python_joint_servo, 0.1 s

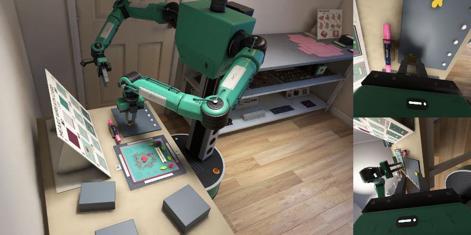R joints 35 79 -63 112 -36 34 1, 487 -281 944, 29 85 -44, -15 -41 -90, 31. L joints 74 19 -90 96 74 -86 -30, 541 1 907, 0 -1 -100, -95 31 0, 22. Torso joints 690. Base. Camera 1092 727 1666, -61 -50 -62, -71 69 14
right.servo_j([0.607, 1.374, -1.095, 1.963, -0.625, 0.585, 0.017])
right.gripper.move(0.031)
left.servo_j([1.289, 0.330, -1.565, 1.676, 1.299, -1.504, -0.529])
left.gripper.move(0.022)
torso.move(0.690)
base.move(0.000, 0.000, 0.000)

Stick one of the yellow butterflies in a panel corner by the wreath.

right.servo_j([0.606, 1.374, -1.094, 1.962, -0.622, 0.586, 0.015])
left.servo_j([1.299, 0.406, -1.550, 1.629, 1.314, -1.493, -0.656])
left.gripper.move(0.019)
